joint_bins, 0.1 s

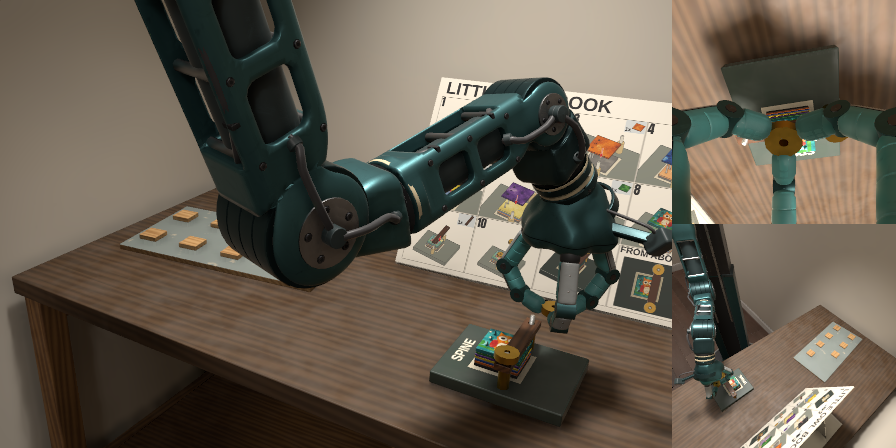R joints -11 12 94 -13 -68 -160, 513 59 942, 0 0 -100, -99 15 0, 22, tips 0 -19 136, 16 9 136, -17 10 136. Torso joints 827. Base. Camera -9 -419 1330, 43 81 -39, 89 -46 2

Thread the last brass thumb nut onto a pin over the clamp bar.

128 128 128 128 128 128 11 128 128 128 128 128 128 128 128 128 128 137 128 134
